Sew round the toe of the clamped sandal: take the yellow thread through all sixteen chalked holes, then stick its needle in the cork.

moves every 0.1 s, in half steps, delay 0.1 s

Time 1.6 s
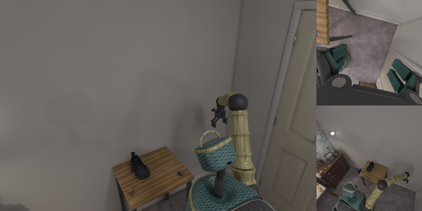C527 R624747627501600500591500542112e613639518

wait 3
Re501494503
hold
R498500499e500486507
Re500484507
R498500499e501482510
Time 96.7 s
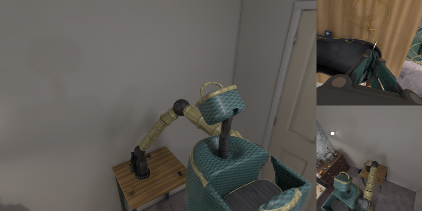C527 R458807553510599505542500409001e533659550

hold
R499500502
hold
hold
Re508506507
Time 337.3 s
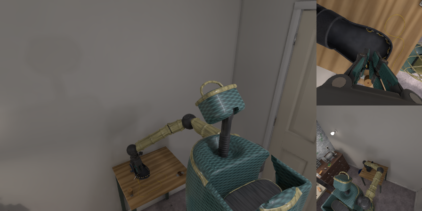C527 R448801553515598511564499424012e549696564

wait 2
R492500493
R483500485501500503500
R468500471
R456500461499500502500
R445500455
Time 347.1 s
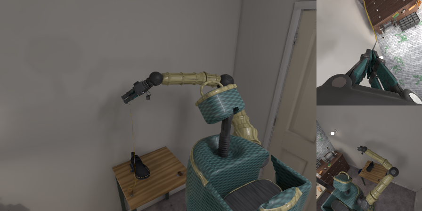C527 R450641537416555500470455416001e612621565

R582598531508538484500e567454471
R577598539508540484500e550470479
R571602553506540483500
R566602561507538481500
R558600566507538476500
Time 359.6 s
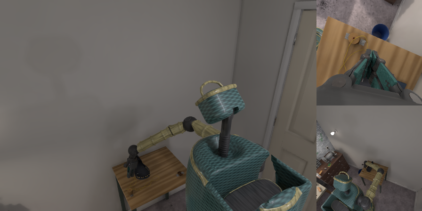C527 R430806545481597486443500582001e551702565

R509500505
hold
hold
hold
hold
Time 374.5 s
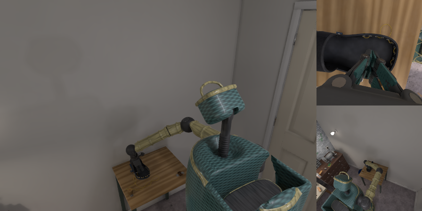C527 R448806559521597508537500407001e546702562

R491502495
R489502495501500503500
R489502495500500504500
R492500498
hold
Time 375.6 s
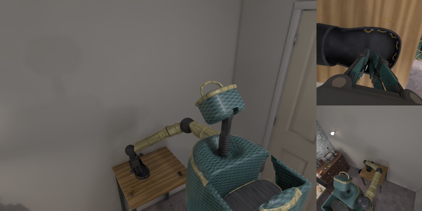C527 R445807558518598507537500407012e545703562

R500494500
R501484498
R503474499
R503472499498500499500
R502480501
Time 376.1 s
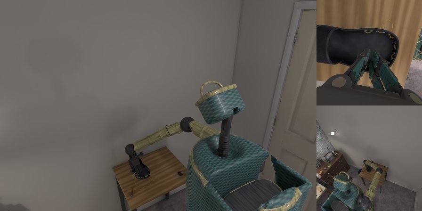C527 R445803558518598508537500407012e546700563

R502490501
hold
hold
hold
hold
R490500497
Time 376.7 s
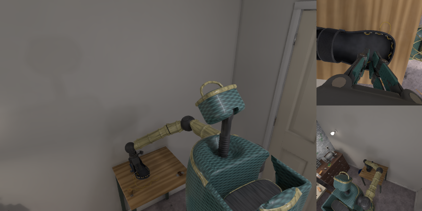C527 R445801558518598507537500407012e546699563

R480498490501500503500
R461498483
R445498478501500503500
R434500474498500503500
R436504475498500503500
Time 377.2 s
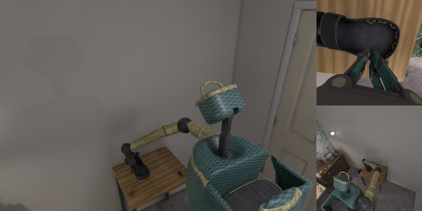C527 R434801554516598506537500407012e537701557

R458522481
R482540491501500503500
R500546500
R505542503
R503528502
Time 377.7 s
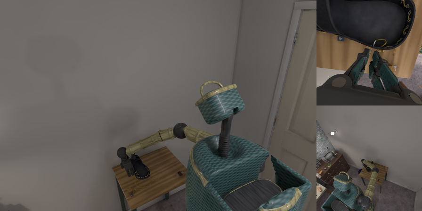C527 R429811552515599506537500407012e532708551

R503514499
hold
hold
hold
R500500500500500500488
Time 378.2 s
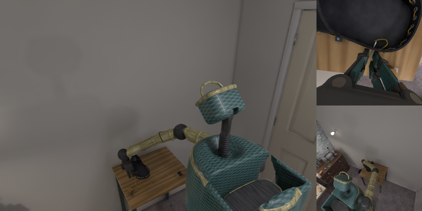C527 R429811552515599506537500407012e532709551

hold
hold
hold
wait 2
R498498499495500511500
R495496497491500523500
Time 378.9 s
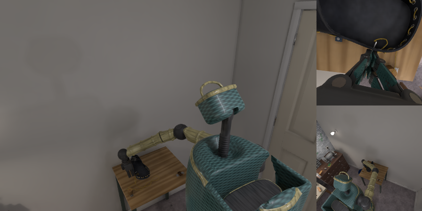C527 R429812552512599505537500407001e534709552

R494494499488500528500
R489496495487500529500e555520533
R485498493490500524500e542522523
R483500494493500519500
R481502493495500511500
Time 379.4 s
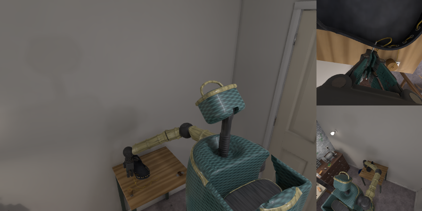C527 R426811550491600496537500407001e545713559

R481504493498500508500
R482502491498500511500
R479496492499502513500
R467490489499504521500
R452484483498504527500
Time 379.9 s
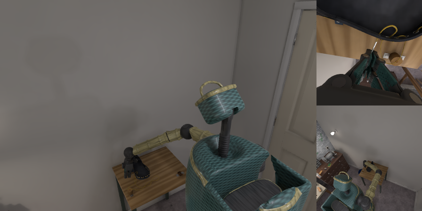C527 R419811548478597494535502407001e545715559

R436468475495506535500
R425450473496508542500
R422424474496510549500
R426400476496510553500e524502515
R436382482496510556500e535504519
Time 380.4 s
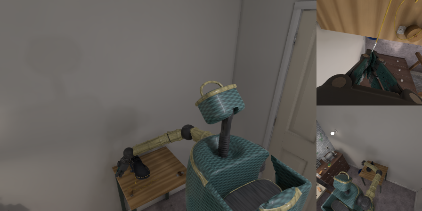C527 R400795542443582494526511404001e548716561

R448374485496510556500e544514520
R462366489495510555500e545526518
R474362493492508551500e547542512
R485362498493508547500e544552505
R491362499494506545500e540566496
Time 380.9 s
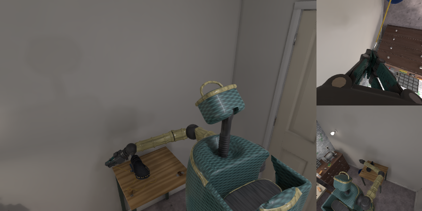C527 R391763539414551497513515402001e559723564

R499362502495506544500e535564493
R505362503494504541500e527556491
R510362503494502536500e521548489
R514362504494502534500e515538490
R517364503492500533500e510524495
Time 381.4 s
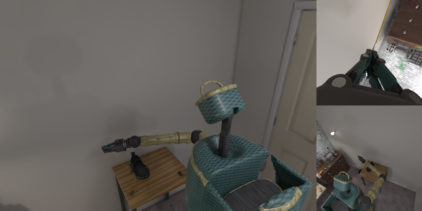C527 R392727540402518498504512401001e566734563

R520364503493498531500e507512497
R521364501495496527500e503498502
R522364499494494525500
R522366502493494524500
R524368503492494521500
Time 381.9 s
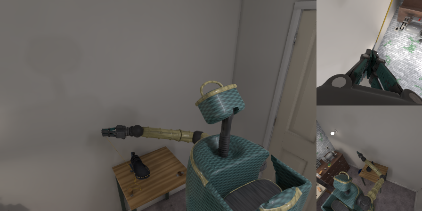C527 R398687540401491494505506400001e567731565

R524366503493494519500
R522366502494494517500
R521366504493494515500
R521370504493494512500e493440515
R521368504491496511500
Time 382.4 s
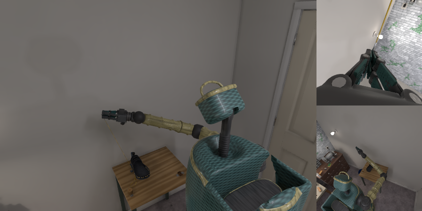C527 R403655541403478490510501401001e566716569

R520364505491496511500
R520364505491498511500
R520364505492500509500
R519368507490502508500
R519366507490502508500
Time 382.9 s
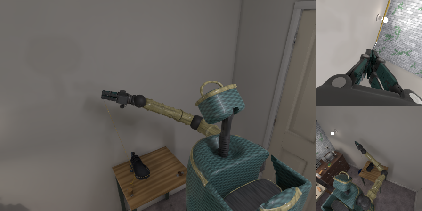C527 R409619543405469490512494401001e563698571

R518370509491502506500e478444494
R520368510490504505500e478436494
R522370511490504505500
R520370510490504505500
R521374508490504505500e498410492
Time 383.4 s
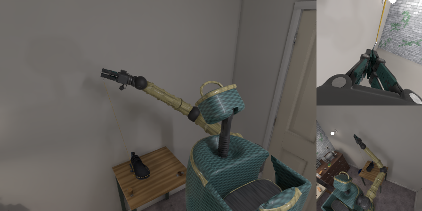C527 R414585547407465495510486402001e559678570

R517390506491504504500e513406494
R516406505e516418493
R512428503495502504500e510444492
R508456502
R503474502
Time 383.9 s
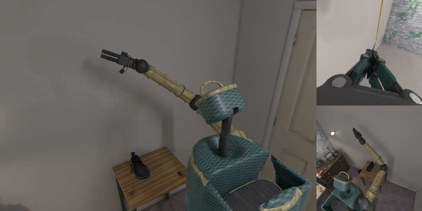C527 R418561549407463500508480402001e563658568

R500488500
hold
R500500500499500502500
hold
hold
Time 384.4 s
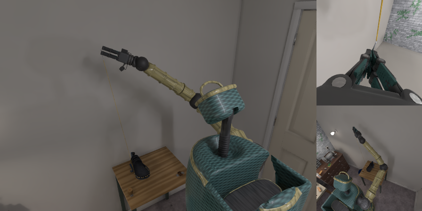C527 R418559549408462500508479402001e562658568

R501514498500500496500
R500536500501500491500
R500570504500498481500
R499604509500496472500
R499624509501496463500e567482520
